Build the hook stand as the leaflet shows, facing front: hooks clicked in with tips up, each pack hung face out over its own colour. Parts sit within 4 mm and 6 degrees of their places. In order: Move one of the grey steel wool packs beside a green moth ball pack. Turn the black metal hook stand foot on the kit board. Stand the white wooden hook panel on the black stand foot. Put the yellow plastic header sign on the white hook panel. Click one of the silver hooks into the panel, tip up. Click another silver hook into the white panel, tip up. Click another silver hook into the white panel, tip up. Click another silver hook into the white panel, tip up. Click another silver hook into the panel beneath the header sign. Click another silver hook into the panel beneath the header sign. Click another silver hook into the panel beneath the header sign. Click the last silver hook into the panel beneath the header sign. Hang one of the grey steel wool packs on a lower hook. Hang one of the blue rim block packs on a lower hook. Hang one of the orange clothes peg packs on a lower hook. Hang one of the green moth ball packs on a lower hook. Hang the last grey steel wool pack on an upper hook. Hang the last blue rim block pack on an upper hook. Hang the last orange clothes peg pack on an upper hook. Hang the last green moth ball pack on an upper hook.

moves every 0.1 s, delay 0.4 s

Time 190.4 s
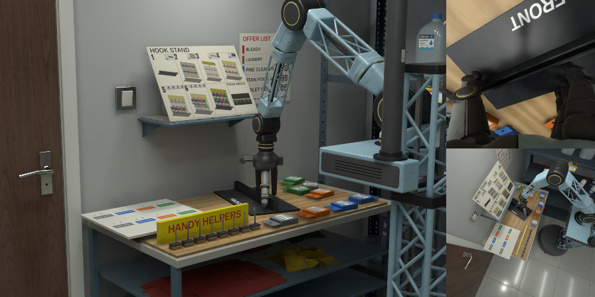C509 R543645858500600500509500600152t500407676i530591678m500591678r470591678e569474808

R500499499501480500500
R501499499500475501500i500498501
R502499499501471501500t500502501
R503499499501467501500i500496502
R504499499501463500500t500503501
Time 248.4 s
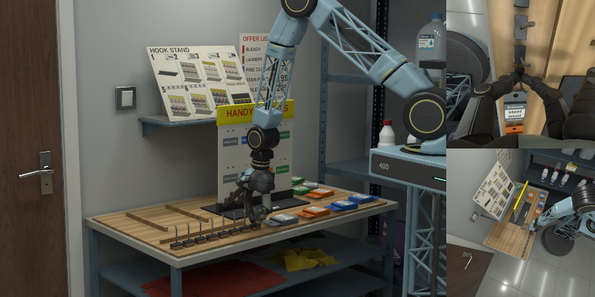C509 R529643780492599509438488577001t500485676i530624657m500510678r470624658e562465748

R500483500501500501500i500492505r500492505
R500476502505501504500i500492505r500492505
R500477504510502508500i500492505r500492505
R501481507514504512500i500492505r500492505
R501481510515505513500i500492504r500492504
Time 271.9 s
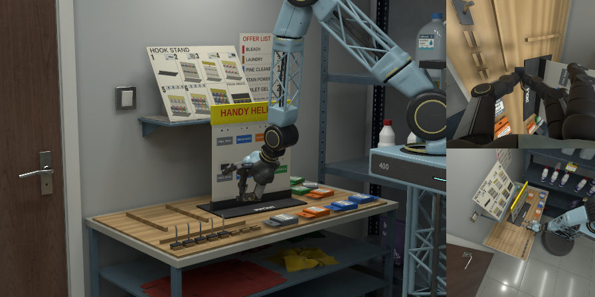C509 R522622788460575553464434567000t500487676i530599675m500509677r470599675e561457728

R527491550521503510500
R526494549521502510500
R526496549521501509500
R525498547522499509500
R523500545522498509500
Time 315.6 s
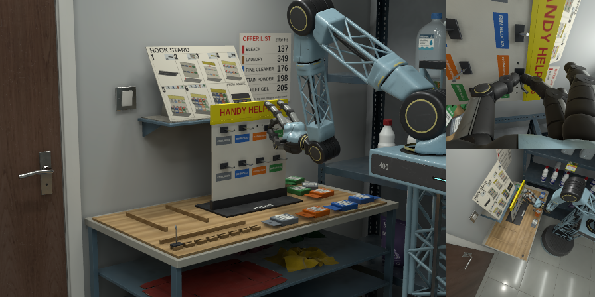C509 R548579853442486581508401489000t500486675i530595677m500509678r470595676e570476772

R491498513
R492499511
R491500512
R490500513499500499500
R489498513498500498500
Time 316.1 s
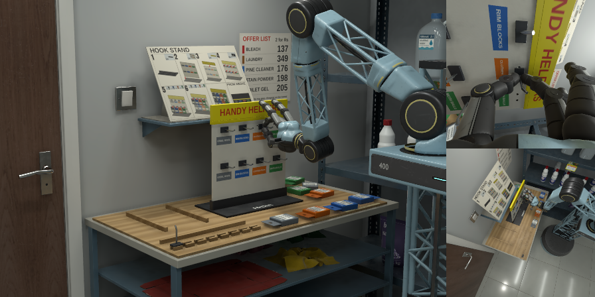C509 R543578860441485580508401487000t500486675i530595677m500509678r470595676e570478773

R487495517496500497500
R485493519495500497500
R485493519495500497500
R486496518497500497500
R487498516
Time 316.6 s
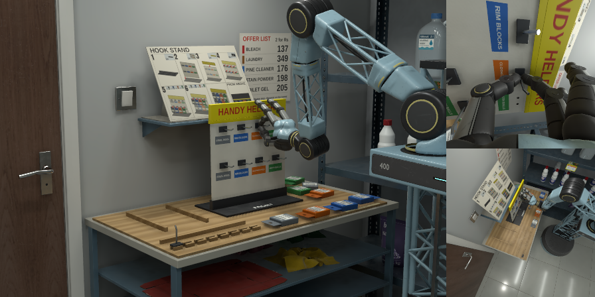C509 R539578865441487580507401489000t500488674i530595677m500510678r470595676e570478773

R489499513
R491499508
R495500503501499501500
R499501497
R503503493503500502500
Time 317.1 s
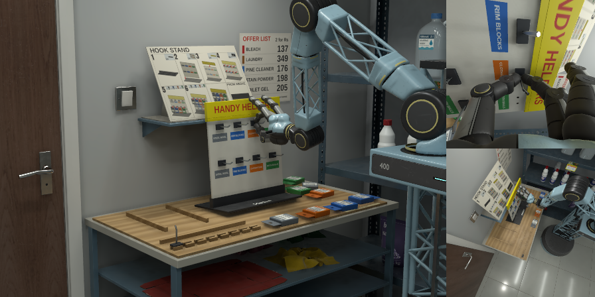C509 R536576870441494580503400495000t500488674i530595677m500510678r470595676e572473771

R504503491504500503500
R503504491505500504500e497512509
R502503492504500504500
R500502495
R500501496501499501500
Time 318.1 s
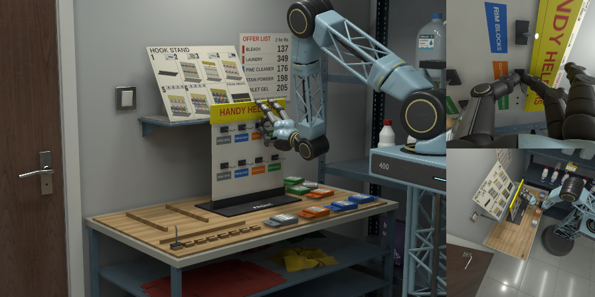C509 R540578865441485580508401488000t500487675i530595677m500509678r470595676e570478774

R501500497t500504499m500492497
R504500495t500501500m500499500
R506500493t500499500m500501500
R507500492t500499500m500501500
R510499487t500499500m500501500
R515499480t500498500m500501500
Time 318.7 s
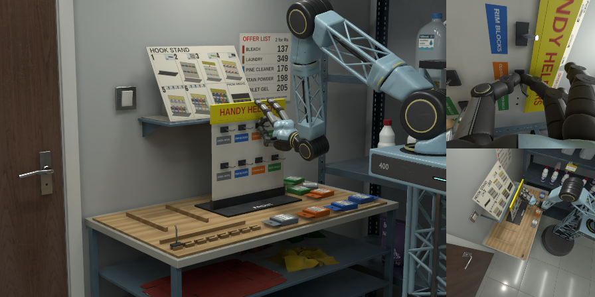C509 R539578864441485579508401488000t500487675i530595677m500508678r470595676e570478774

R519499473499500500500t500495500m500505500
R518499470497500499500t500491500i500515492m500510500r500514492
R507501471490501496500t500491500i500520488m500510500r500520489
R494504471484501494500t500494501i500520487r500520488
R483505468479501493500t500498501i500516489r500516489
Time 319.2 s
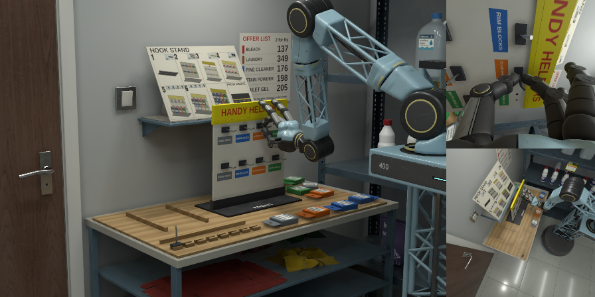C509 R544578859441485579508401488002t500485675i530595677m500510678r470595676e570477773

R479508464477500493500i500511492r500511492
R474510459476499492500i500507495r500507494
R471512455476498492500
R467514451477497491500i500501499r500503497
R464515449478496491500i500502498e519473467
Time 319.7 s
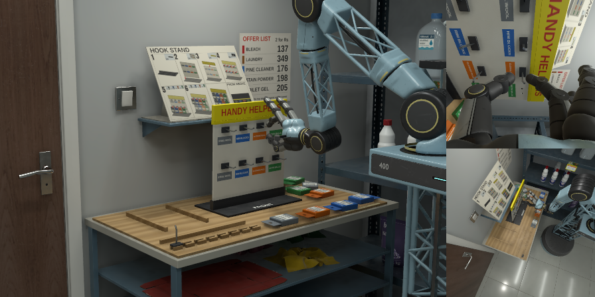C509 R546579845441501581503400503021t500476676i530615665m500521678r470615665e574464763

R463516448479495491500e515479472
R463517449481495490500e510484475
R463517449482495489500
R463518449483495489500
R463518450484495489500
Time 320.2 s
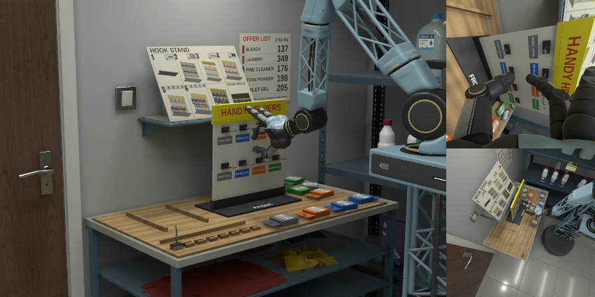C509 R530587821442542570488411544022t500476676i530623659m500521678r470622660e582447744

R463519449485494488500i500503497
R462520449485494486500
R463520450486495486500
R465519452487496486500
R466518454489496486500
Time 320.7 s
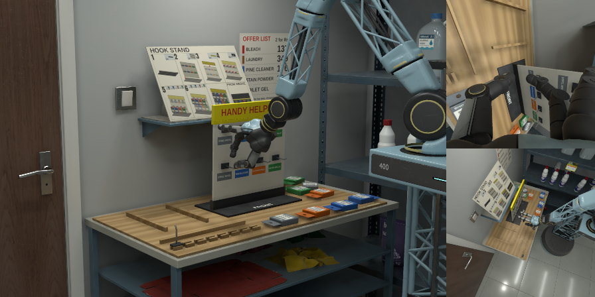C509 R512597795447570548470431566022t500476676i530623659m500522678r470622659e583442732

R466519453489496485500
R464521451489496483500
R463522450490497482500
R463523449491498482500
R464524449494498486500
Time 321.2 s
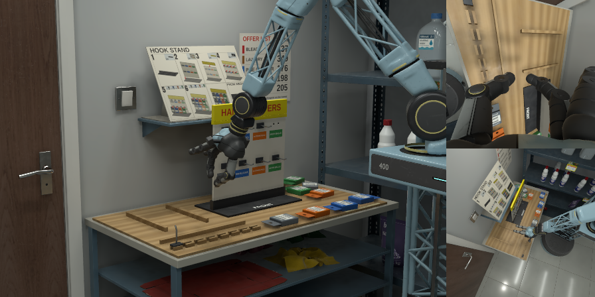C509 R494607771463589526451457576022t500476676i530622659m500522678r470622659e571447720

R466524451496498492500
R471522457499498497500
R478519465501499499500
R486513477
hold
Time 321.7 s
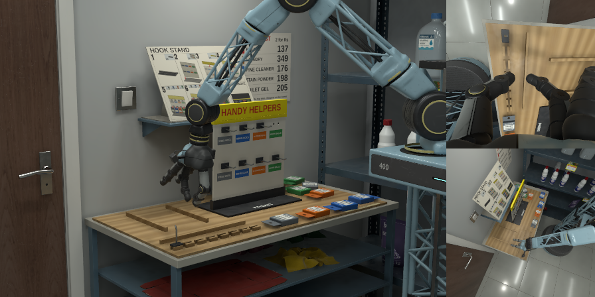C509 R476619745489599510439486578022t500476676i530622659m500522678r470622659e551463704

R499501499
R501500501
hold
R500503500
R501511500
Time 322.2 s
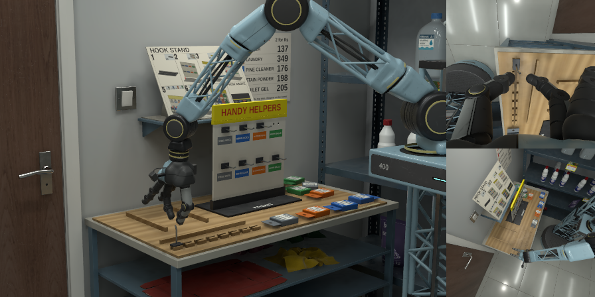C509 R466627730493599510438488577022t500476676i530622659m500522678r470622659e544473694

R501522499500500501500t500504500i500502498m500497500r500502498
R500530499t500506500m500494500
R500532500t500506500
R500529500t500506500i500503497m500494500
R500521500t500506500m500494500
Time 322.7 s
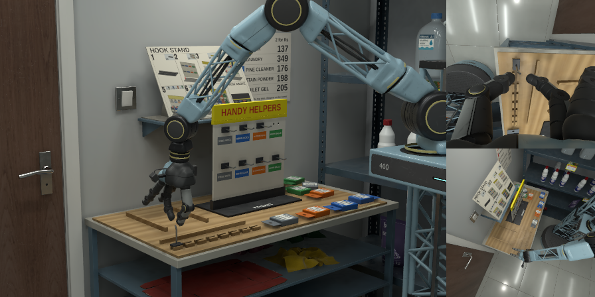C509 R466629730492599509438488577022t500476676i530622659m500522678r470622659e543474694

R500510500t500506500m500494500
Rt500506499m500494499
Rt500502499m500497499
R500501500t500505497i500502498m500492496r500501499
Rt500508496i500498502m500487494r500497502
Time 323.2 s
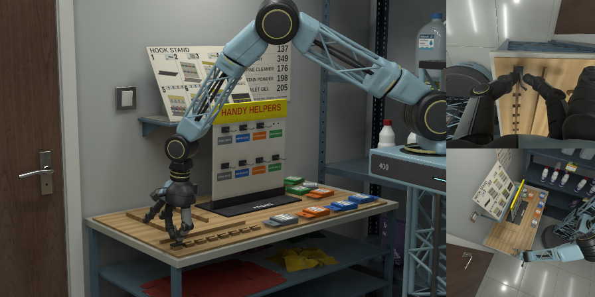C509 R466643730492599509438488577006t500484676i530621660m500514679r470621660e537482696

Rt500510495i500494505m500485493r500494505
Rt500510496i500493506r500493505
R500496500i500492506r500495504
R501487501499500501500i500494504r500496503
R504478506499499504500i500495503
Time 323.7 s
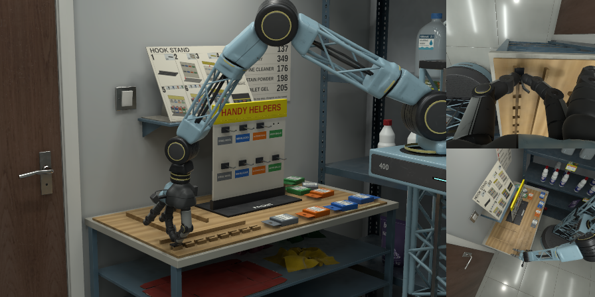C509 R466644730492599509438487577000t500487676i530619662m500511678r470619662e537483696

R512475516501496509500i500496503r500499500
R520476527504493514500i500494503
R528475538507491517500
R533473545509492517500i500500499r500495503
R536473548510494515500i500506496r500493504
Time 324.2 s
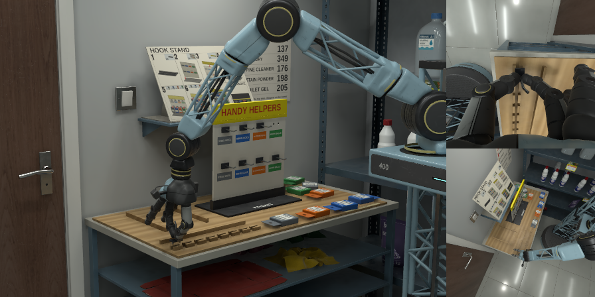C509 R467639731490599509438487577000t500488675i530609669m500510678r470609670e540479698

R537474547510496513500
R537476547510498512500
R537476548509499511500r500497501
R537477549509500509500
R537477549509501509500r500497501
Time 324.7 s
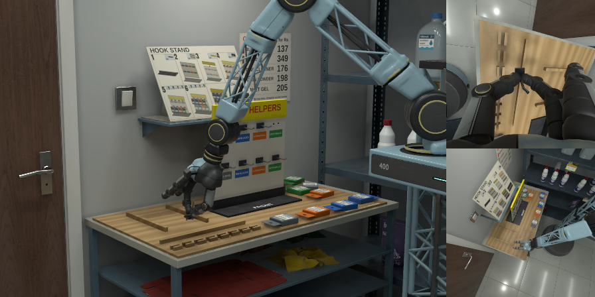C509 R480626749463591518435461565000t500488675i530601675m500510678r470603673e555461716

R538478548510502508500r500496501
R538479548510503508500
R538480548510503508500
R537480549510504508500
R538480549511504508500
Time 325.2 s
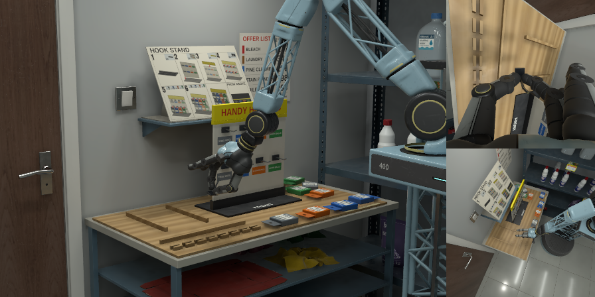C509 R498614773447579531443440556000t500488675i530603674m500510678r470598675e571451733

R537480548511504507500
R538481548511504507500
R538481549512505507500
R538482549513505507500
R537482549513505507500
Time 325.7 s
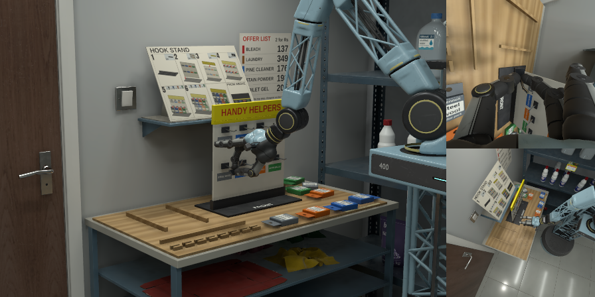C509 R517603798439564546455424546000t500488675i530603674m500510678r470594676e581447742

R537483549513505507500
R538483551513506507500
R537484551514506508500
R536484551515505509500
R535485551515505511500
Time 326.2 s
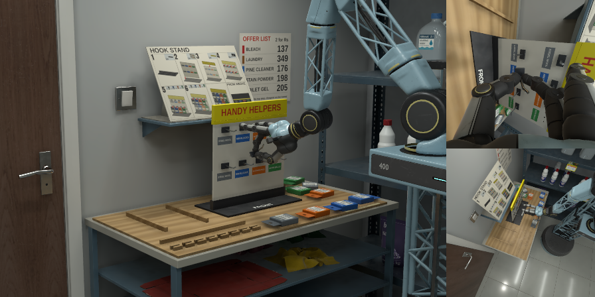C509 R535593822436546562468411532000t500488675i530603674m500510678r470594676e586449752

R533486551515504513500
R529488548516503515500
R523491543515502515500
R514494536512502514500
R506496527508501511500
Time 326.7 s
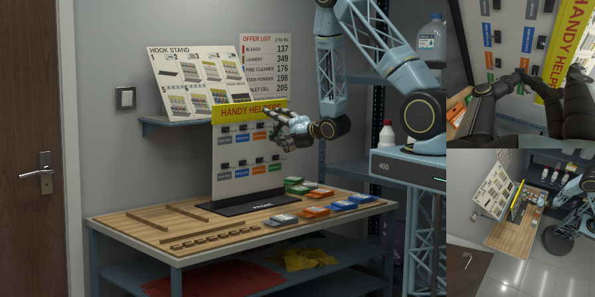C509 R554584847437520575483402513000t500488675i530603674m500510678r470594676e588457767

R501498515
R500500505502501502500
hold
hold
hold
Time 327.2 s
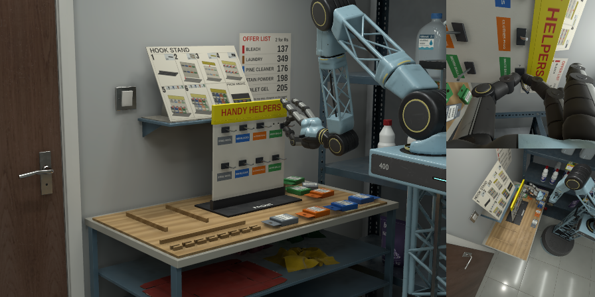C509 R564578867439490579506401492000t500488675i530603674m500510678r470595676e590474786

hold
R494501509502499502500e502508508
R488502518504498504500
R487502520
R489501514502499502500
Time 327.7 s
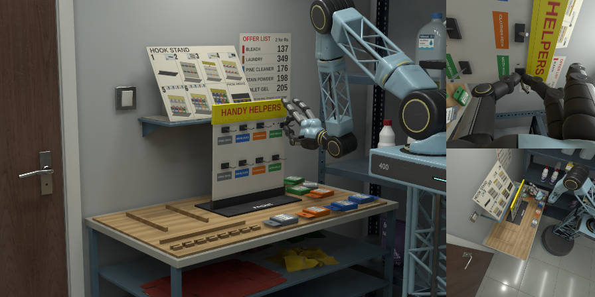C509 R564578869440488579508401490000t500488675i530603674m500510678r470594676e590475787

R491499510
R491499512
R489498515
R488498514499500499500
R488497513498500497500
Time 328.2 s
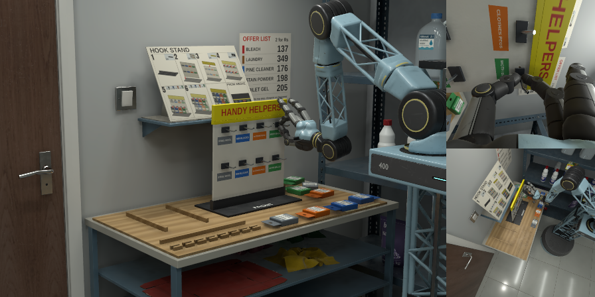C509 R559579875439482577512402486000t500488675i530603674m500510678r470595676e589480791

R486493517497500497500t500507497
R485493518497500497500
R486496516
R490498512
R493500508
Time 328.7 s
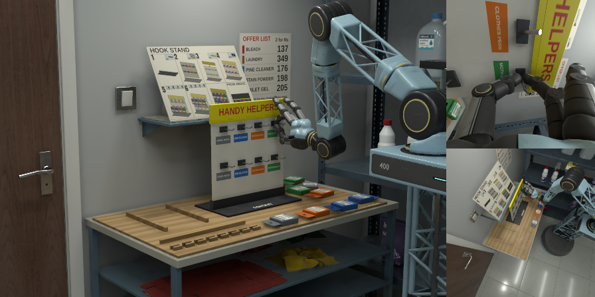C509 R555579881439484577510401487000t500490674i530603674m500512678r470594676e588481791

R497500503
R500500499
R503501496502500502500
R503502495503500503500
R503503496504500503500
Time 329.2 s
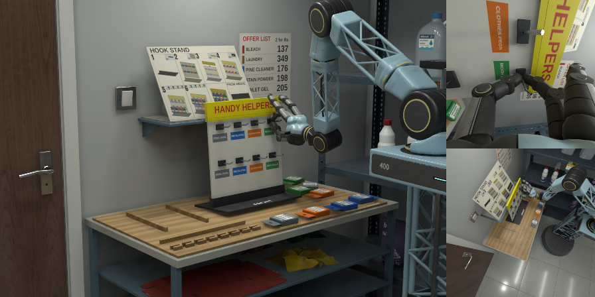C509 R552577884438488578508401490000t500490674i530603674m500513678r470595676e588478789

R502502496503500502500
R500501499502500502500
hold
hold
hold
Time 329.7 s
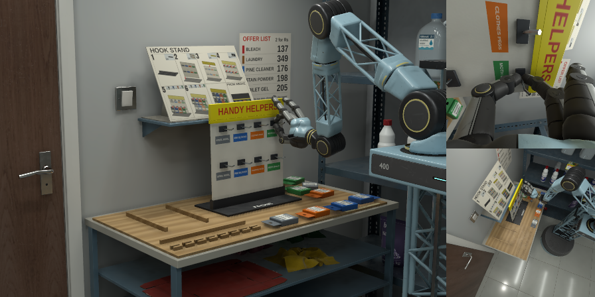C509 R555578881439485577510401489000t500489674i530603674m500512678r470595676e588480790

hold
hold
hold
hold
hold
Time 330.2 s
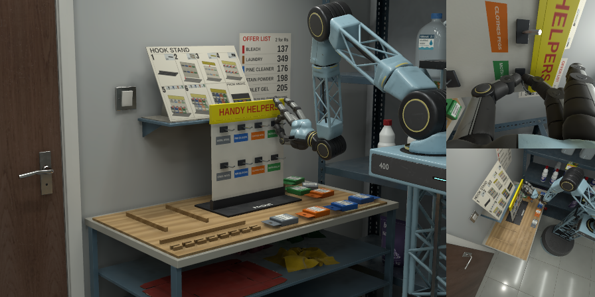C509 R556579880439482577512402486000t500489674i530603674m500512678r470595676e588481791

R500500499t500506498i500505497m500487495
R502500497t500502499i500502499m500495498
R503500495t500500499i500499500m500501500
R504500494t500499500i500498501
R504500494t500499500
R505500494t500499500i500497502m500501500
R508500491t500497500i500502499m500503499r500506498
R512499486t500493500i500510494m500507499r500512494
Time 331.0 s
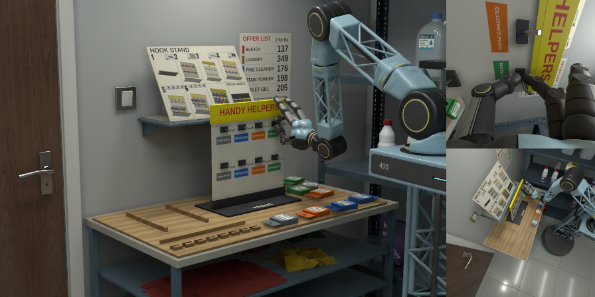C509 R557579879439482577512402486001t500488674i530604673m500513678r470594676e588481791

R517499480t500491501i500515489m500507500r500519489e506496501
R521499475t500492501i500510493r500518488e507496501
R521501476i500511492r500516489e506499502
R517503479i500510492e503501502
R510502487i500508493r500507495
